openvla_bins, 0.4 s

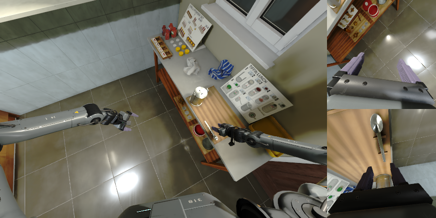R 413 139 848, -20 -8 98, -91 39 -16, 48. L -212 91 745, 39 25 88, -45 89 -6, 94. Base. Camera 953, 0 -38 -93

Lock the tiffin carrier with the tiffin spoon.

148 191 132 128 127 126 132 128 128 128 128 128 128 255 128 128 128
